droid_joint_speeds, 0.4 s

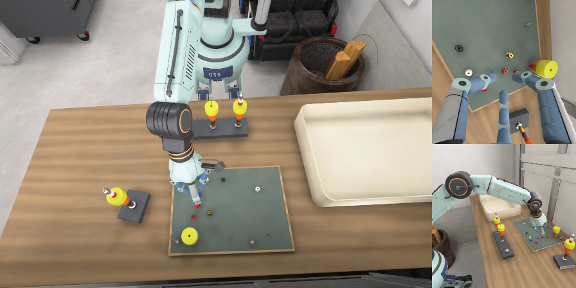R joints 12 38 67 16 46 25, 677 -97 86, 36 10 -93, 67 -72 19, 35, tips 0 -25 147, 22 13 147, -22 13 147. Torso joints 206. Base. Camera 842 -24 689, -46 -1 -89, 5 100 -4

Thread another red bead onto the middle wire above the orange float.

[-0.01, 0.33, -0.42, -0.04, 0.18, -0.04, 0.76, 0.000, 0.000, 0.000, 0.000, 0.000, 0.000, 0.000, 0.000, 0.000, 0.000, 0.000, 0.000, 0.000]
